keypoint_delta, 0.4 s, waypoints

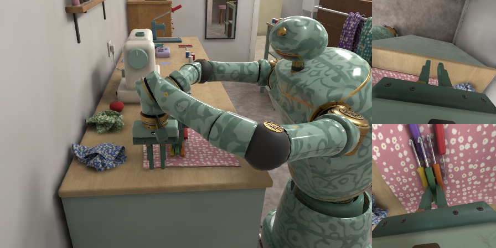R -30 524 876, 0 100 0, 100 0 5, 13. L -76 463 672, 0 100 -1, -100 0 -4, 19. Base. Camera 686, 0 46 89, 100 0 0

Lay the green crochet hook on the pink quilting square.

R500500500483500499517500501 L500500500500501500500500500 B500500500
